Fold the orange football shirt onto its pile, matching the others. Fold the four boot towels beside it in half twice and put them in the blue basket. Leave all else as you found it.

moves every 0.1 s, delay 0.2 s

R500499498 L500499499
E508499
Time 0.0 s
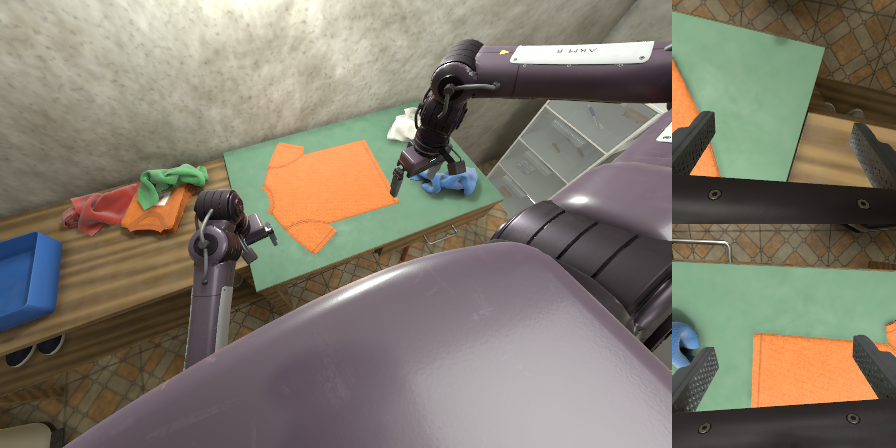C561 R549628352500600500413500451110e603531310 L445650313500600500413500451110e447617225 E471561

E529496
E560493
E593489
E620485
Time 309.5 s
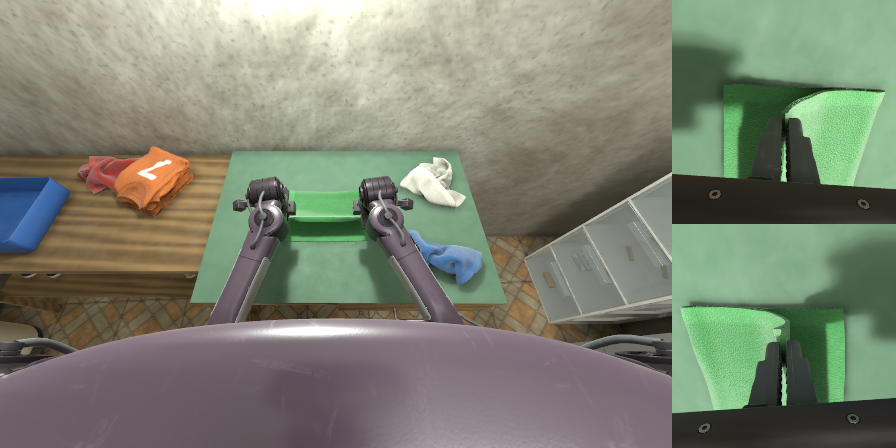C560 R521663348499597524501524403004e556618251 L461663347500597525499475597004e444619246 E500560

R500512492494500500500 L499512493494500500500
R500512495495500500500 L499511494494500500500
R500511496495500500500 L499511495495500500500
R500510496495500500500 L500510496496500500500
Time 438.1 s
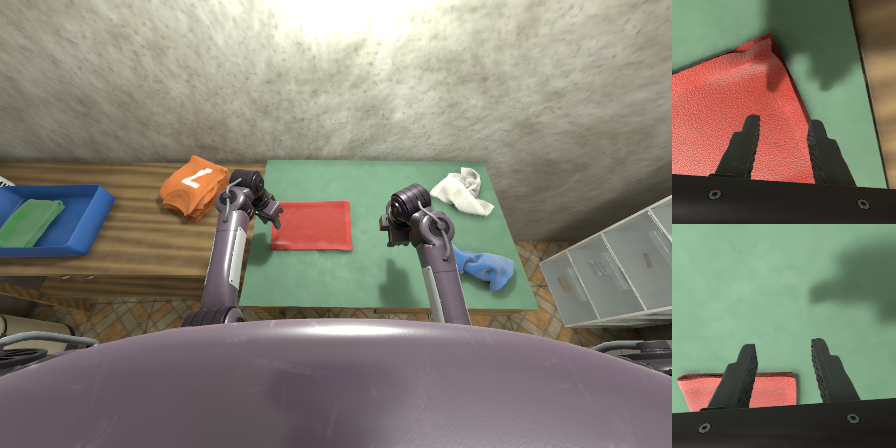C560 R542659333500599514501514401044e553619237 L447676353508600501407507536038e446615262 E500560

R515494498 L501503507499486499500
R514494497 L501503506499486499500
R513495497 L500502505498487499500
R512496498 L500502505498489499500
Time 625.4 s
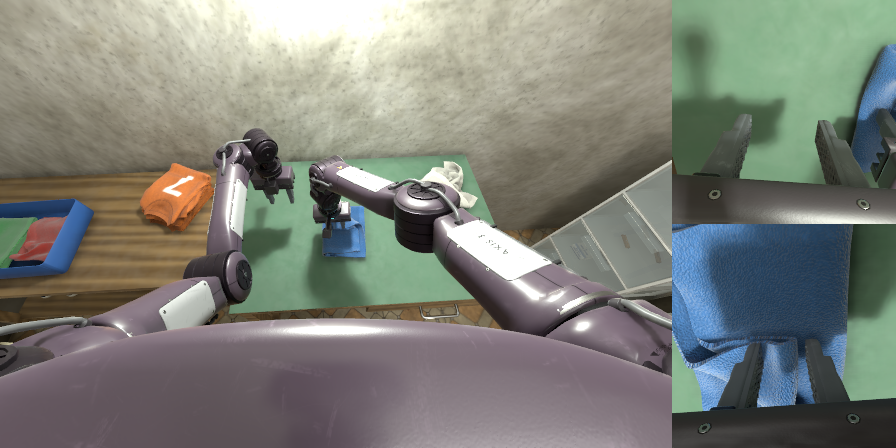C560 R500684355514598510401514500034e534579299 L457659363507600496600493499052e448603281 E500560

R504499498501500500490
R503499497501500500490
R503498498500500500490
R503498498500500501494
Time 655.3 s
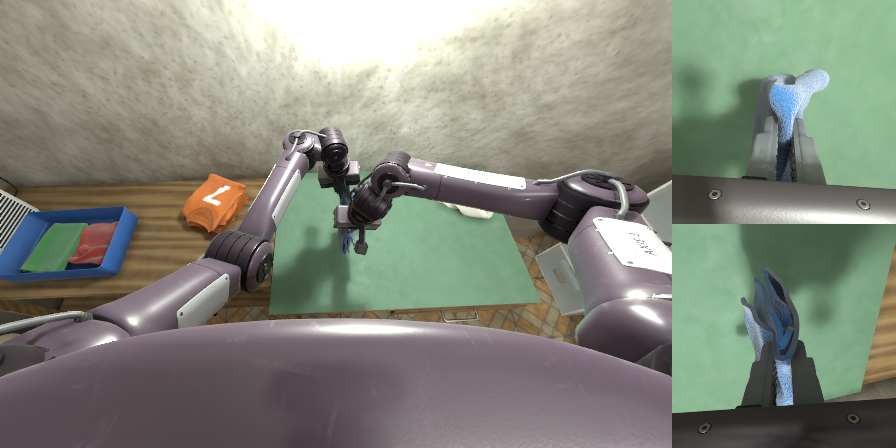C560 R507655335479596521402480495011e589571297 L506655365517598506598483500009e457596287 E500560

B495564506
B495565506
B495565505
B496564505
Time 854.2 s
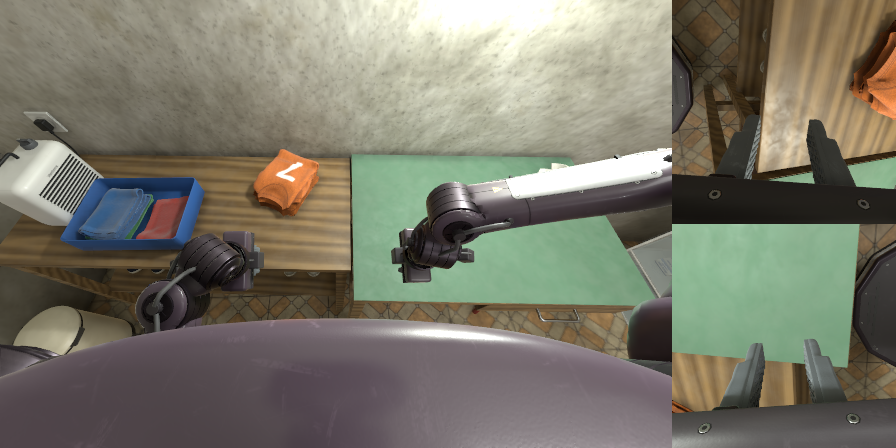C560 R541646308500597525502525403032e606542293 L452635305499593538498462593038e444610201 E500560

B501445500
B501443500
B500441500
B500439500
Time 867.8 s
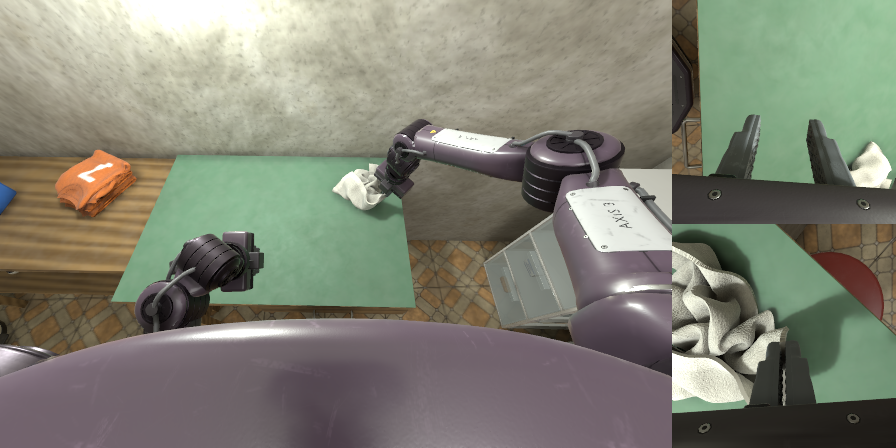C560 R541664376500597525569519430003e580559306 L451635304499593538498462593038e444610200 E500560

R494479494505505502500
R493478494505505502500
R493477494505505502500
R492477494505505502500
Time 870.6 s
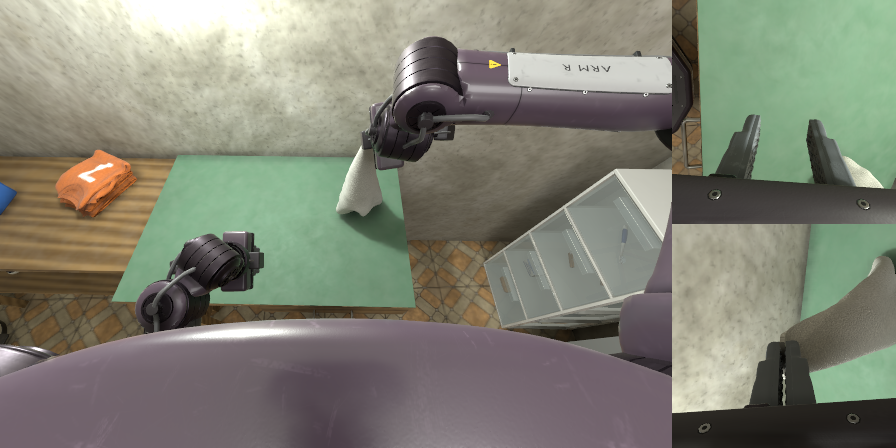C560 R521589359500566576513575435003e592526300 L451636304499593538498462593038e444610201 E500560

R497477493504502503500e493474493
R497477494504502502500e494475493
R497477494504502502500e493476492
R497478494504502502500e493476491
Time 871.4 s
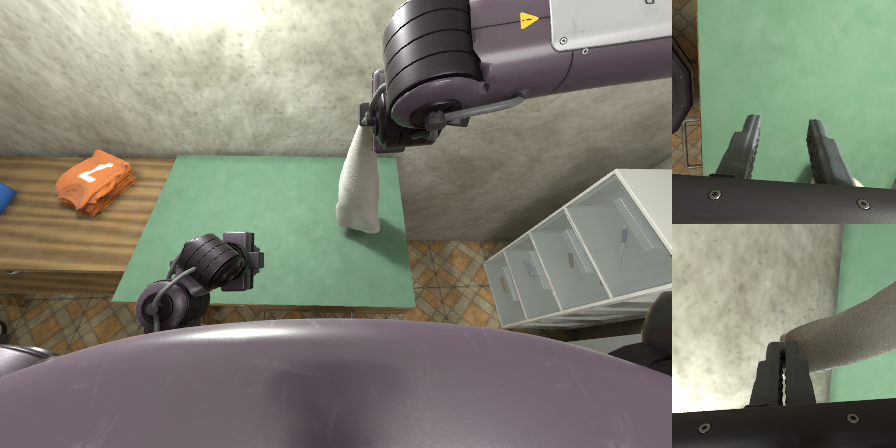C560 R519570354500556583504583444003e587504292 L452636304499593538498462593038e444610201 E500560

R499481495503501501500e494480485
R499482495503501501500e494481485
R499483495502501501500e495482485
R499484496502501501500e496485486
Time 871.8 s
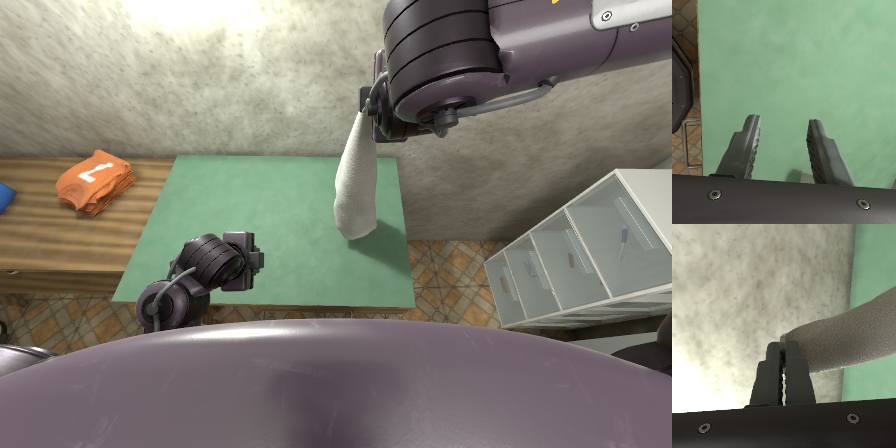C560 R518561353500553585502585447003e584494285 L452635304499593538498462593038e444610201 E500560

R499486496502500501500e497488488
R499487496502500501500e498490489
R499488496502501501500e498492491
R500492497e498496495
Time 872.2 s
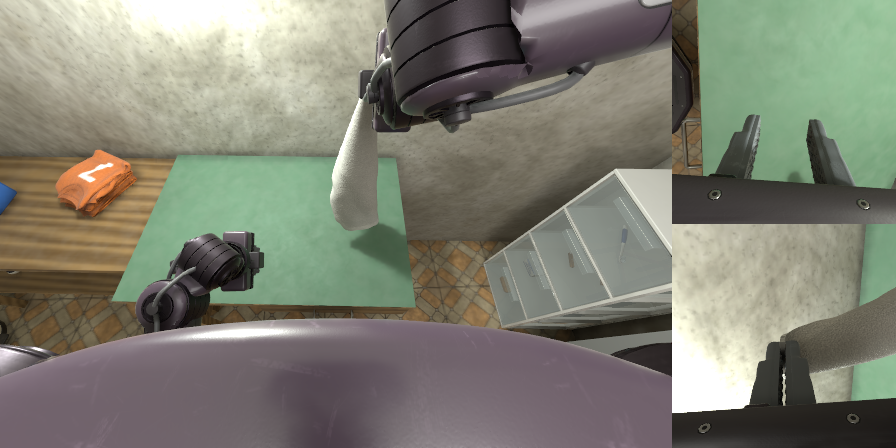C560 R518556352500551586501586449003e583488280 L452635305499593538498462593038e444610201 E500560

R500497498501500500500e500498498
hold
hold
R500499499
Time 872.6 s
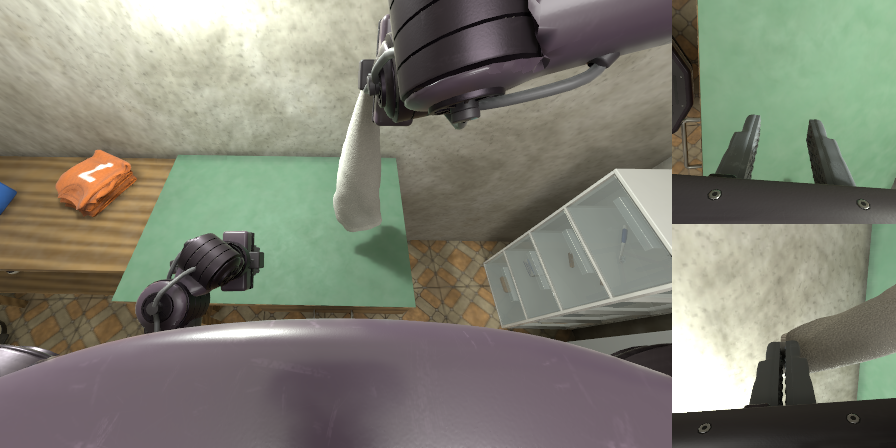C560 R518553351500550587500587450003e582487278 L452635305499593538498462593038e444610201 E500560

hold
hold
hold
hold
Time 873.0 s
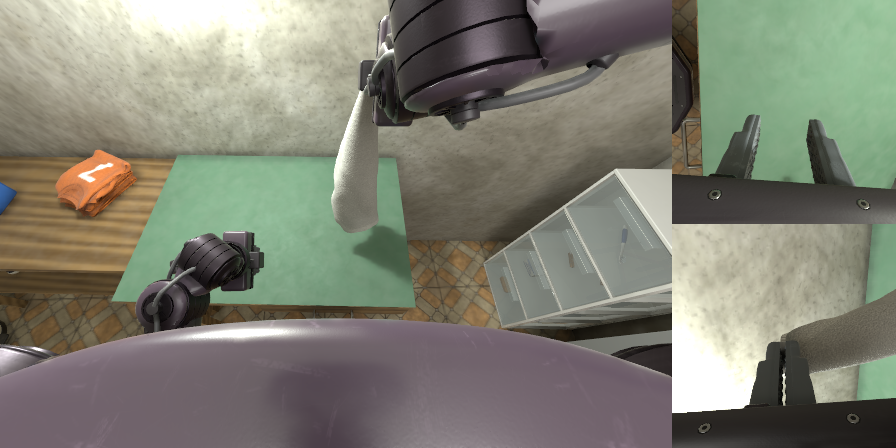C560 R518553351500550587500587450003e582487278 L452635305499593538498462593038e444610201 E500560

hold
hold
hold
hold
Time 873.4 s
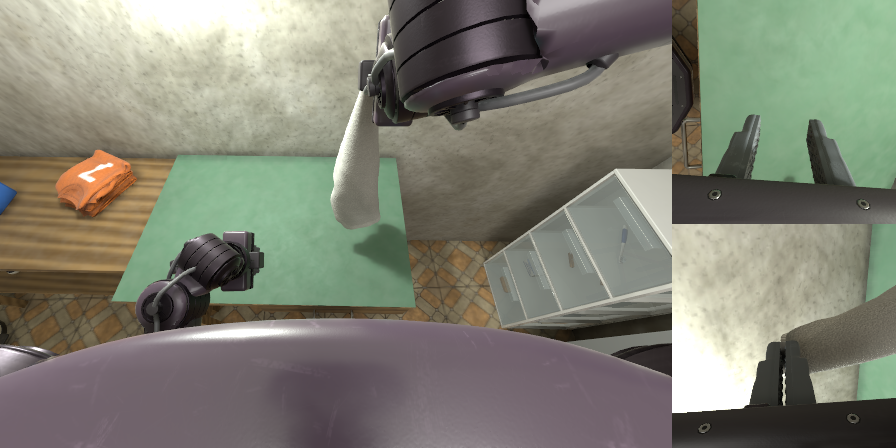C560 R518553351500550587500587450003e582487278 L452635305499593538498462593038e444610201 E500560

hold
hold
hold
hold
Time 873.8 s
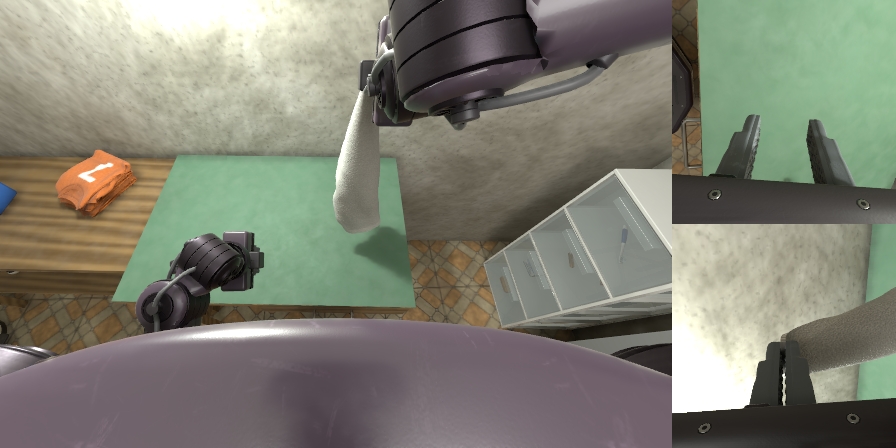C560 R518553351500550587500587450003e582487278 L452635305499593538498462593038e444610201 E500560

hold
hold
hold
hold
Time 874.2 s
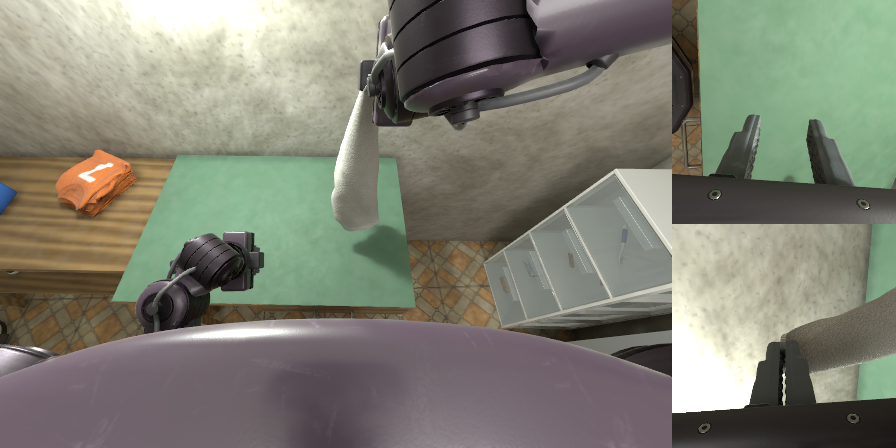C560 R518553351500550587500587450003e582487278 L452635305499593538498462593038e444610201 E500560

hold
hold
hold
hold
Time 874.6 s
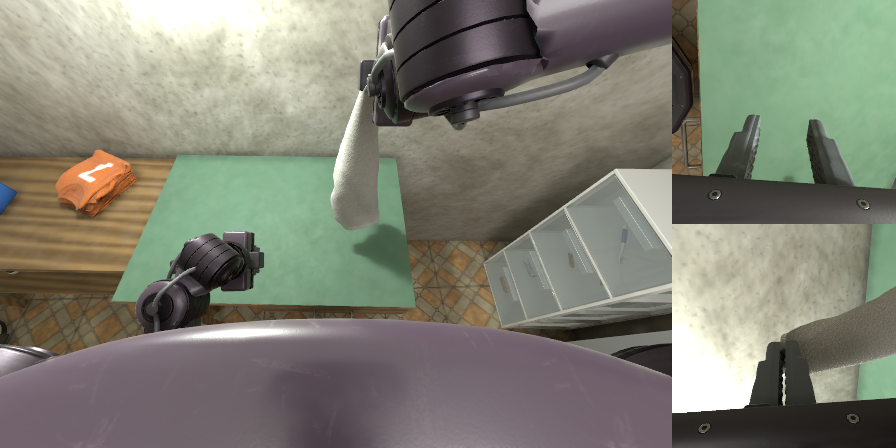C560 R518553351500550587500587450003e582487278 L452635305499593538498462593038e444610201 E500560

hold
hold
hold
hold
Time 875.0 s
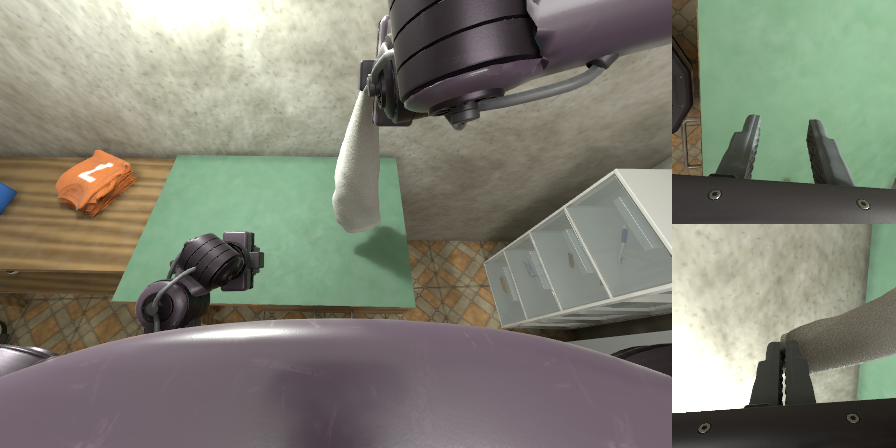C560 R518553351500550587500587450003e582487278 L452635305499593538498462593038e444610201 E500560

hold
hold
hold
hold
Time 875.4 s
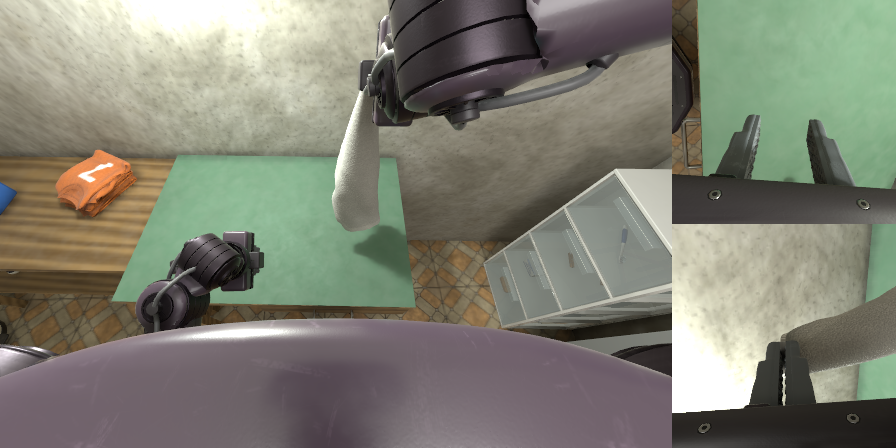C560 R518553351500550587500587450003e582487278 L452635305499593538498462593038e444610201 E500560

hold
hold
hold
hold
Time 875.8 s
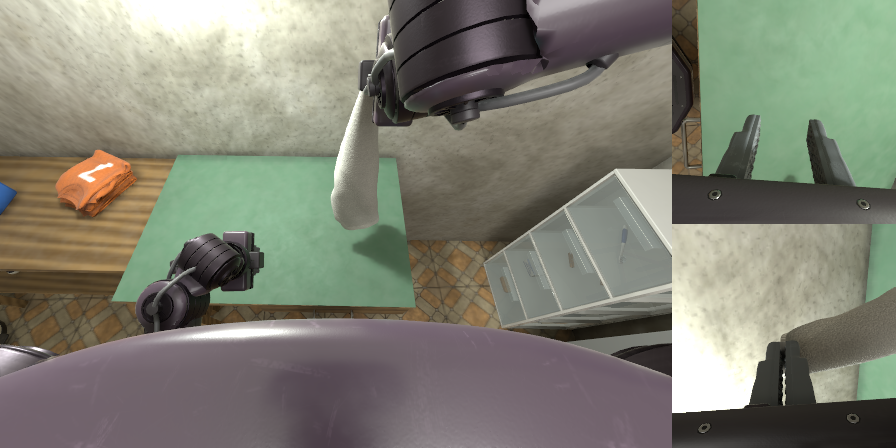C560 R518553351500550587500587450003e582487278 L452635305499593538498462593038e444610201 E500560

hold
hold
B499503500
B495511500
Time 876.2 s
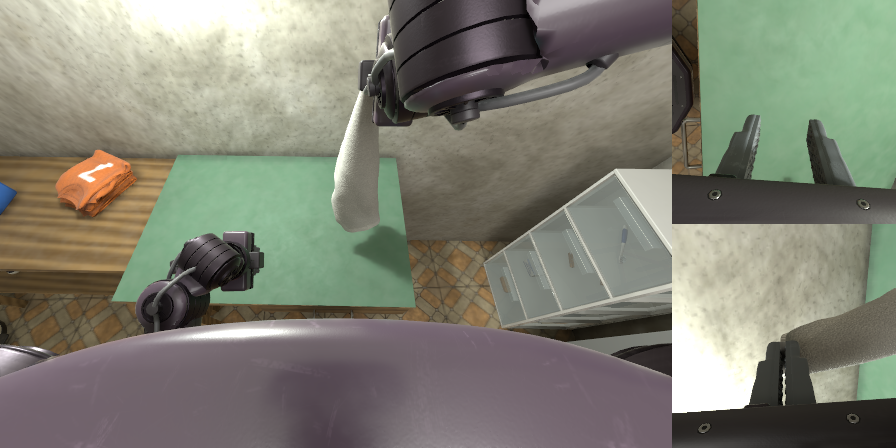C560 R518553351500550587500587450003e582487278 L452635305499593538498462593038e444610201 E500560

B489522500
B484533500
B480543500
B477550500
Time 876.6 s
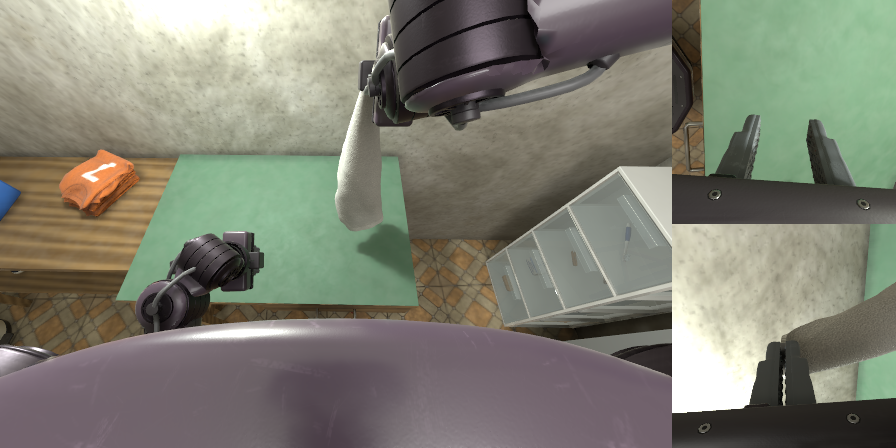C560 R517554350500550587500587450003e579486277 L450635304498593537498463593038e442610199 E500560

B474555500
B473556500
B474555500
B476552500
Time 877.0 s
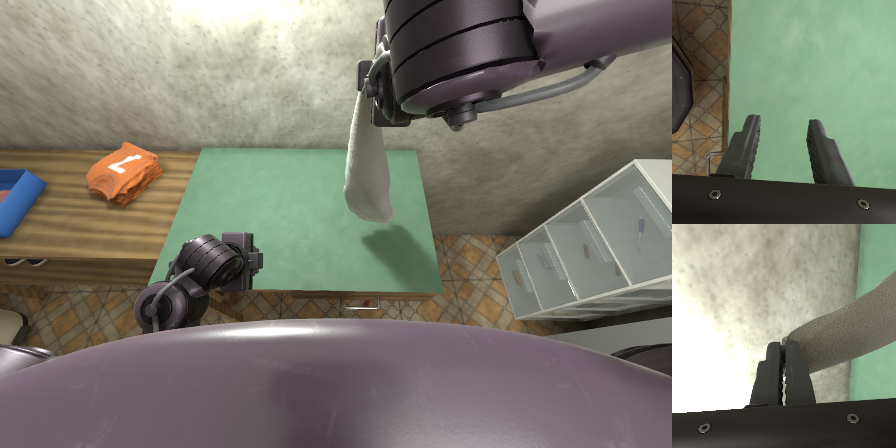C560 R517553351500550587500587450003e579487276 L451635304499593538498462593038e441610199 E500560

B478547500
B482539500
B486529500
B491518500
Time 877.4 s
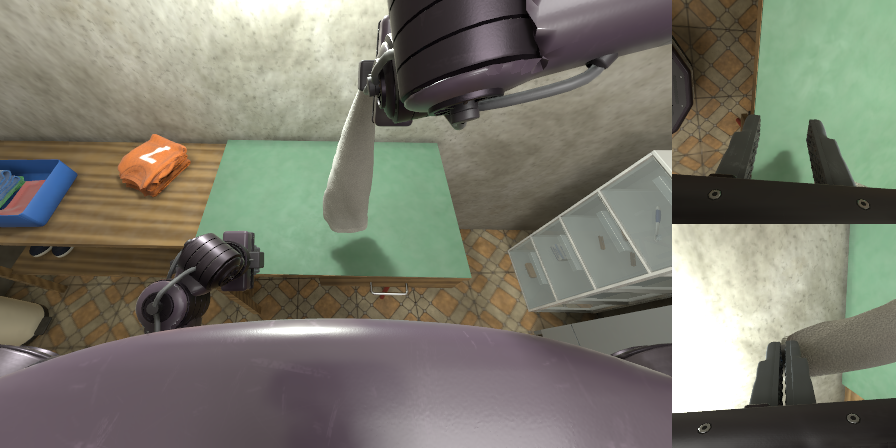C560 R518553351501550587500587450003e583487279 L452636305499593538498462593038e446610202 E500560

hold
hold
hold
hold
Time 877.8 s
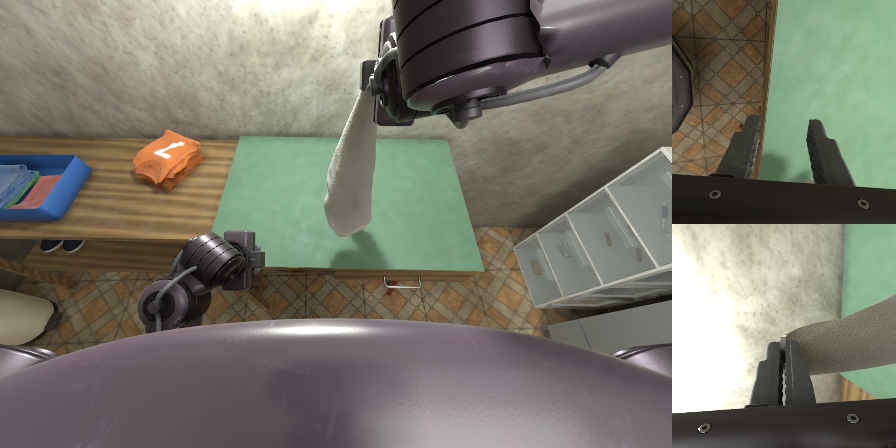C560 R519553351501550587500587450003e584487279 L453635305499593538498462593038e445611202 E500560

hold
hold
hold
hold
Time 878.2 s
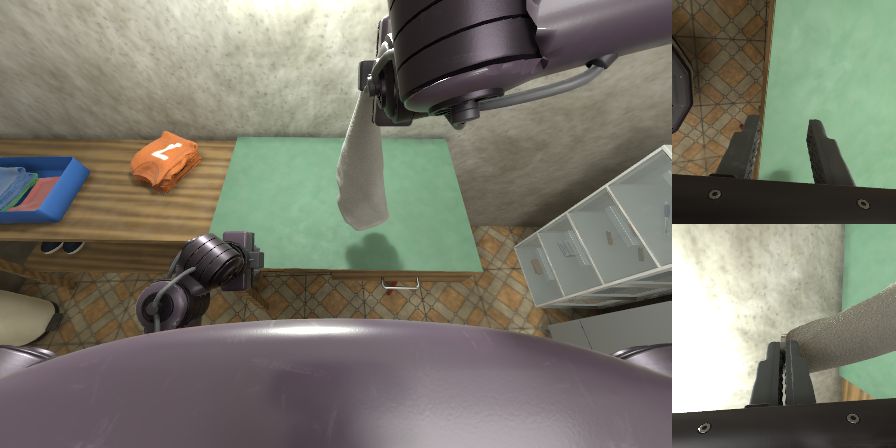C560 R518553351500550587500587450003e582487278 L452635304499593538498462593038e444610201 E500560

hold
hold
hold
hold
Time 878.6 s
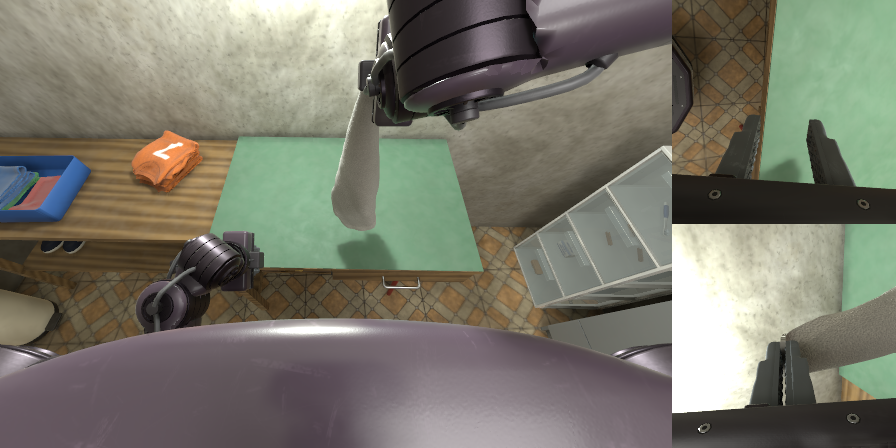C560 R518553351500550587500587450003e582487278 L451635305499593538498462593038e444610201 E500560

hold
hold
hold
hold
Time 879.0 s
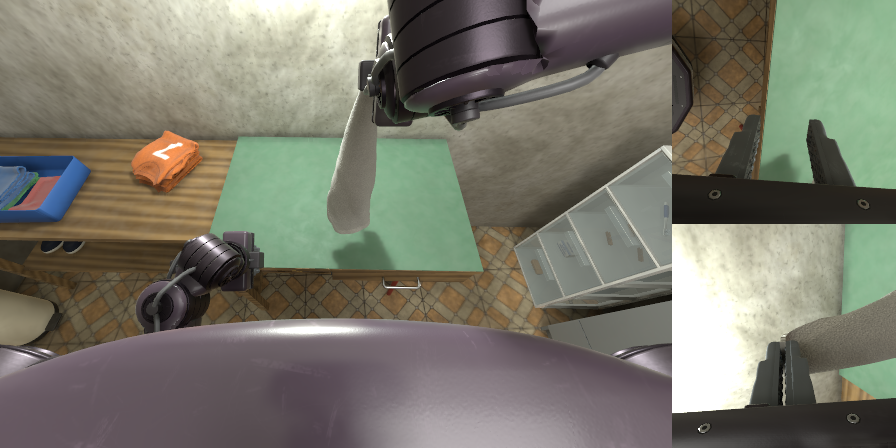C560 R518553351500550587500587450003e582487278 L452635305499593538498462593038e444610201 E500560

hold
R500499498
hold
hold
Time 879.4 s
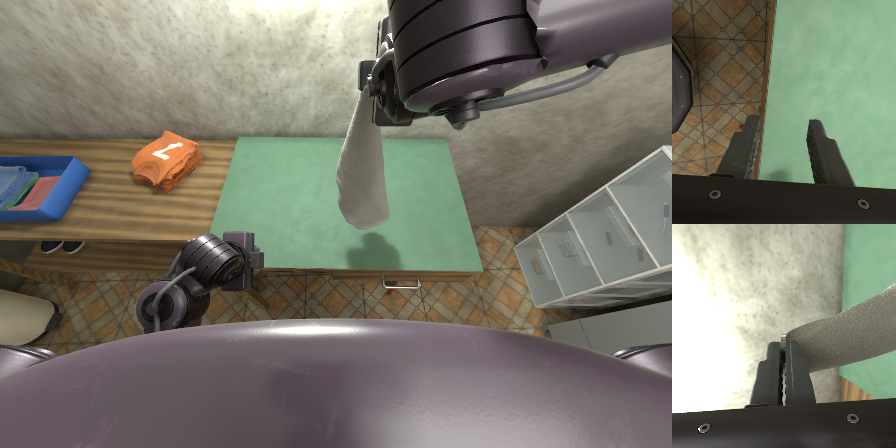C560 R518553351500550587500587450003e582487278 L451635305499593538498462593038e444610201 E500560

hold
hold
R500499499
hold
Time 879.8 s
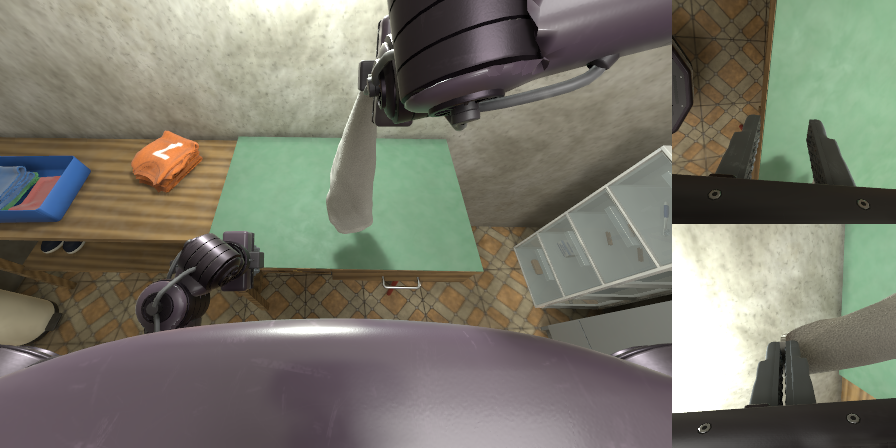C560 R518553351500550587500587450003e582487278 L452635305499593538498462593038e444610201 E500560

hold
hold
hold
hold
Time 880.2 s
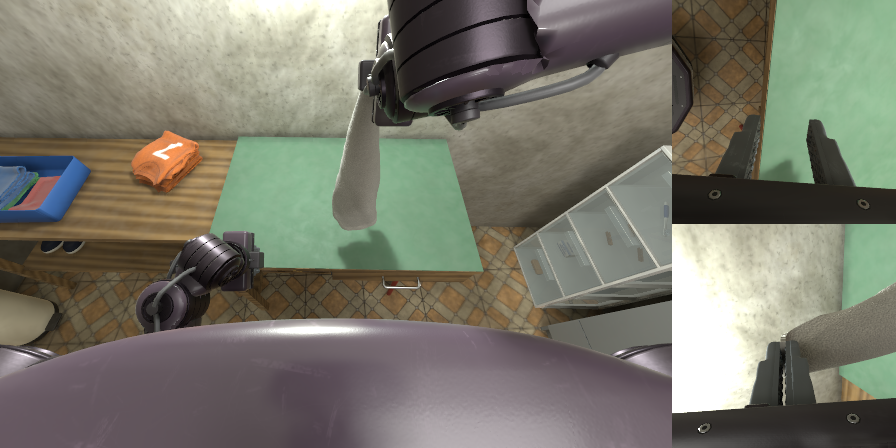C560 R518553351500550587500587450003e582487278 L452635305499593538498462593038e444610201 E500560

hold
hold
hold
hold
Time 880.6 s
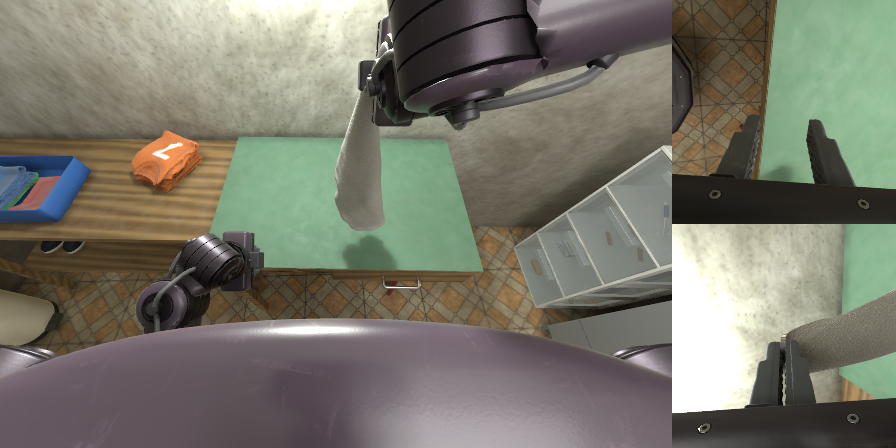C560 R518553351500550587500587450003e582487278 L452635305499593538498462593038e444610201 E500560

hold
hold
hold
hold
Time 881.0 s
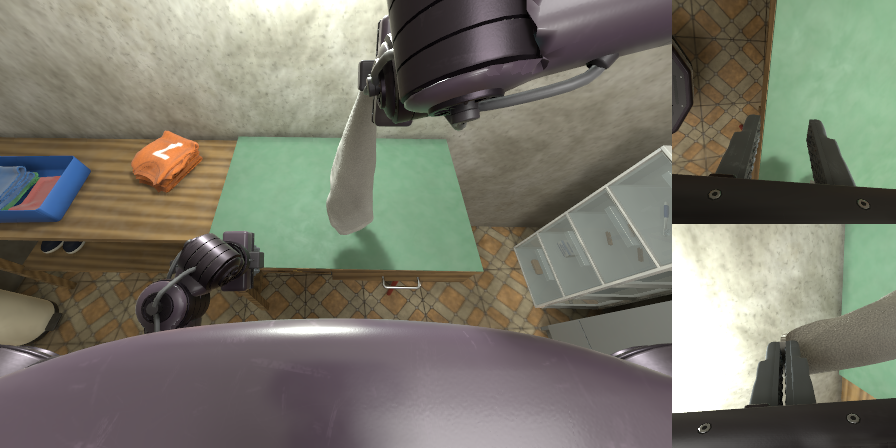C560 R518553351500550587500587450003e582487278 L452635305499593538498462593038e444610201 E500560

hold
hold
hold
hold
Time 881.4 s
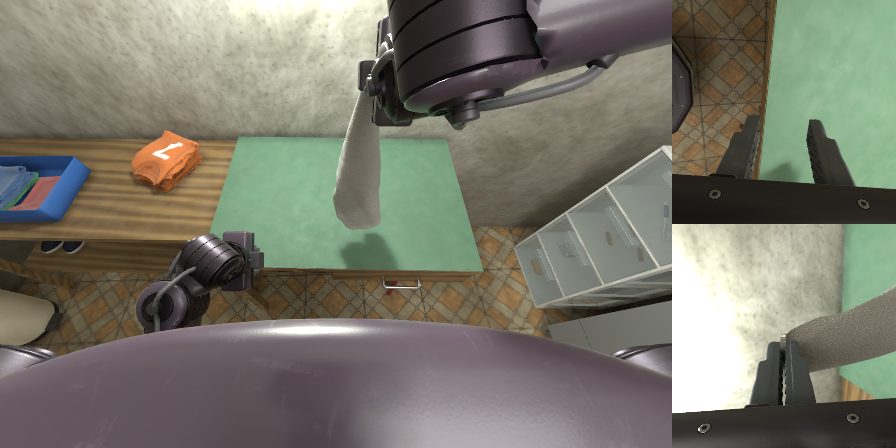C560 R518553351500550587500587450003e582487278 L452635305499593538498462593038e444610201 E500560

hold
hold
hold
hold
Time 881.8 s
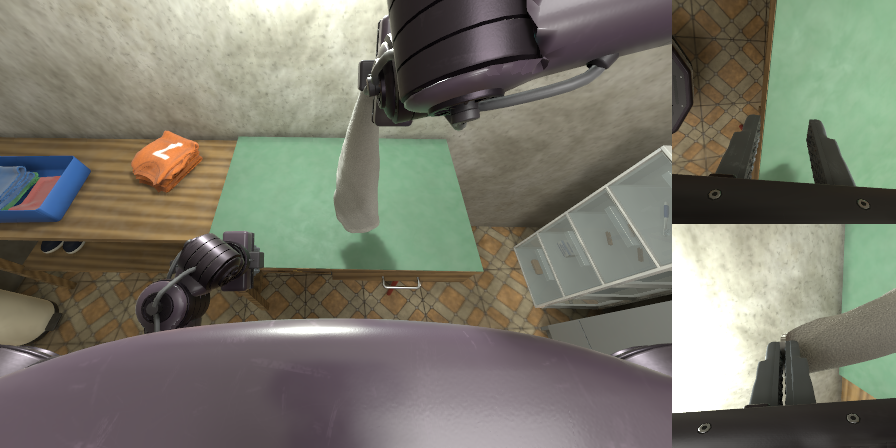C560 R518553351500550587500587450003e582487278 L452635305499593538498462593038e444610201 E500560

hold
hold
hold
hold
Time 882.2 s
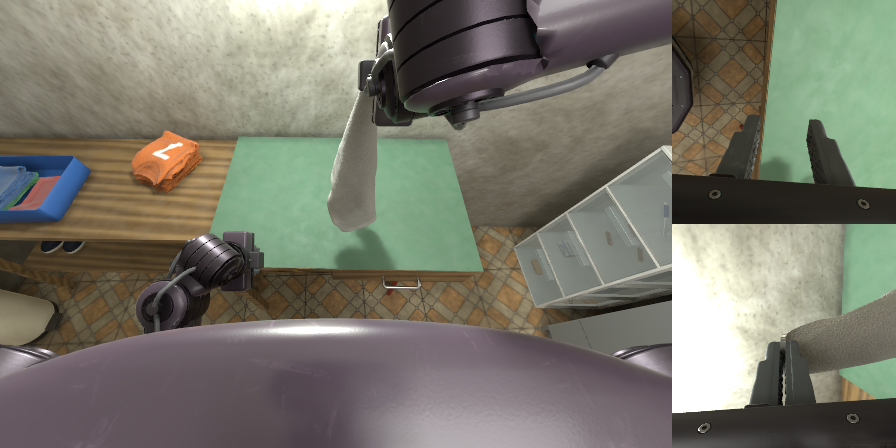C560 R518553351500550587500587450003e582487278 L452635305499593538498462593038e444610201 E500560

hold
hold
hold
hold
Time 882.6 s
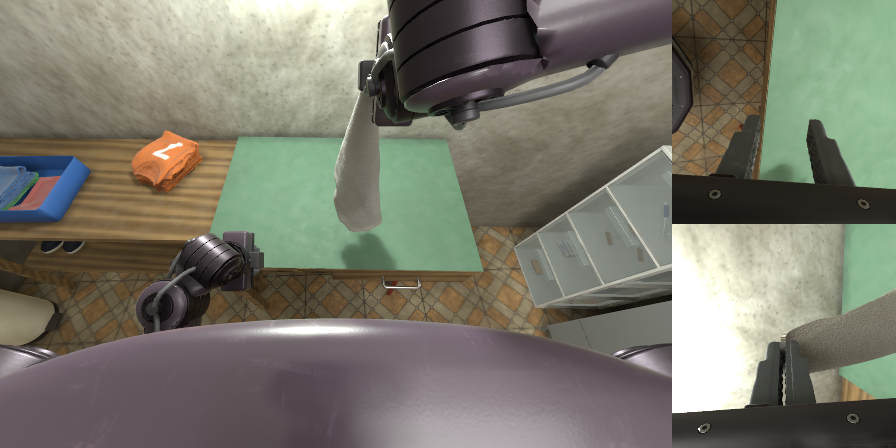C560 R518553351500550587500587450003e582487278 L452635305499593538498462593038e444610201 E500560

hold
hold
hold
hold
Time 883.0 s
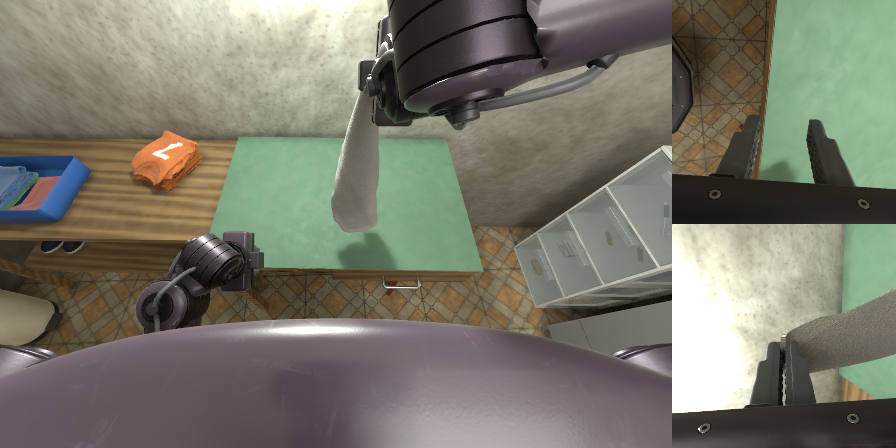C560 R518553351500550587500587450003e582487278 L452635305499593538498462593038e444610201 E500560

hold
hold
hold
hold
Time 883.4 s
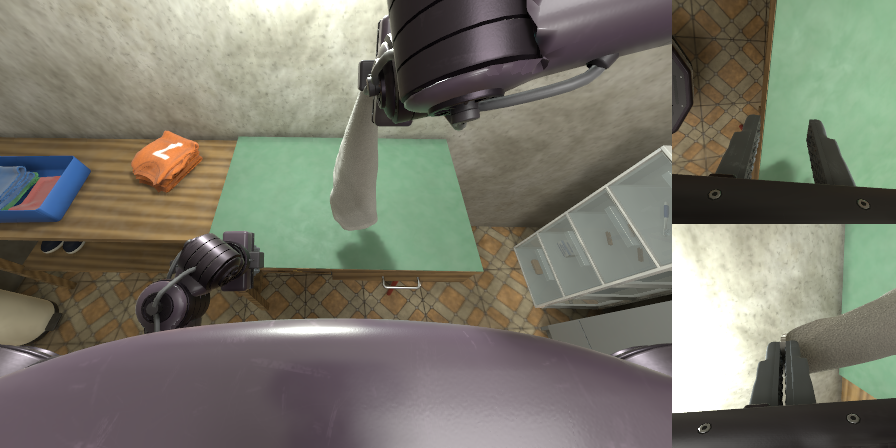C560 R518553351500550587500587450003e582487278 L452635305499593538498462593038e444610201 E500560

hold
hold
hold
hold
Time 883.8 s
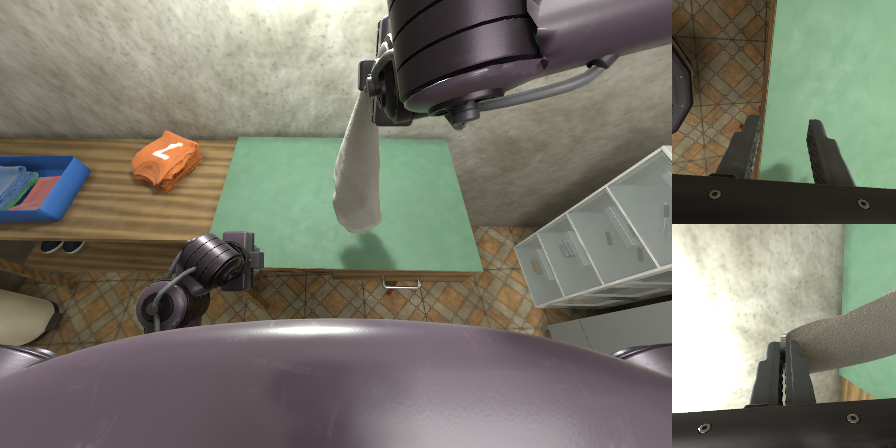C560 R518553351500550587500587450003e582487278 L452635305499593538498462593038e444610201 E500560

hold
hold
hold
hold
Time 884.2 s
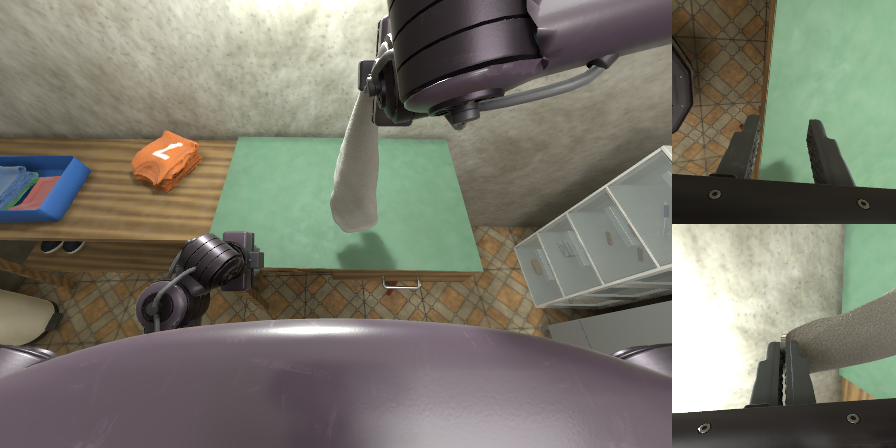C560 R518553351500550587500587450003e582487278 L452635305499593538498462593038e444610201 E500560

hold
hold
hold
hold
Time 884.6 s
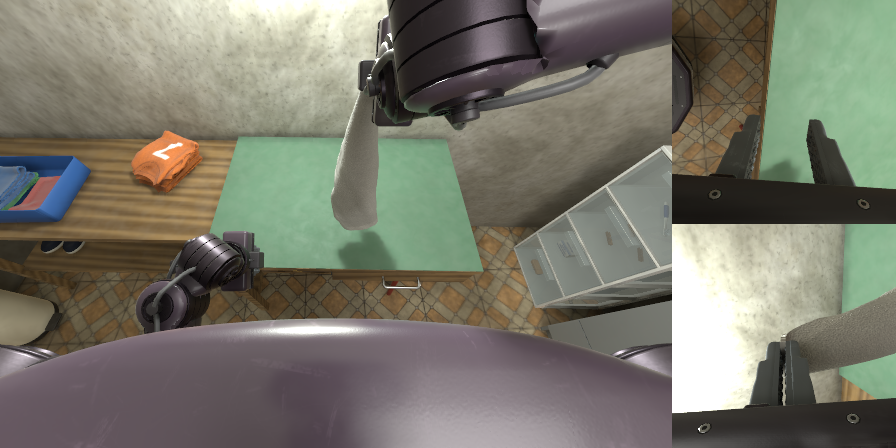C560 R518553351500550587500587450003e582487278 L452635305499593538498462593038e444610201 E500560

hold
hold
hold
hold
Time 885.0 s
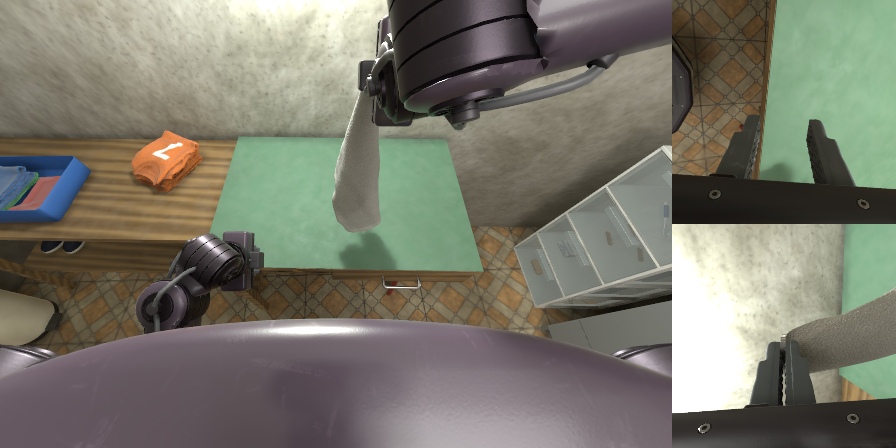C560 R518553351500550587500587450003e582487278 L452635305499593538498462593038e444610201 E500560

hold
hold
hold
hold
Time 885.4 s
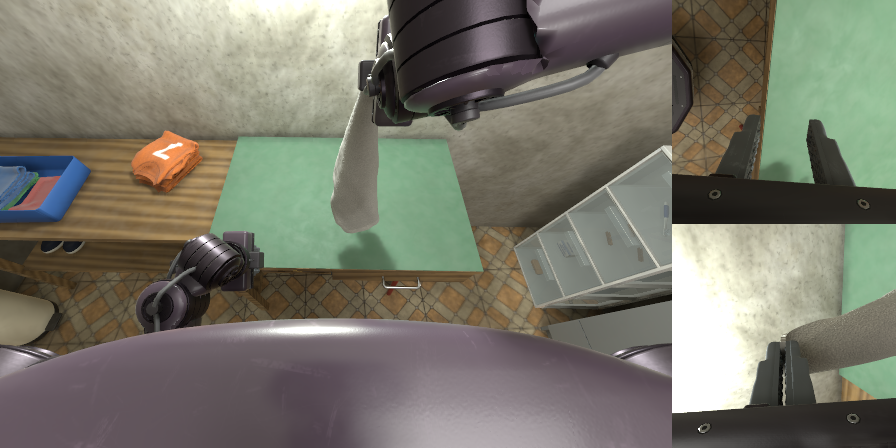C560 R518553351500550587500587450003e582487278 L452635305499593538498462593038e444610201 E500560

hold
hold
hold
R500499499501498500500 L500497504503501499500
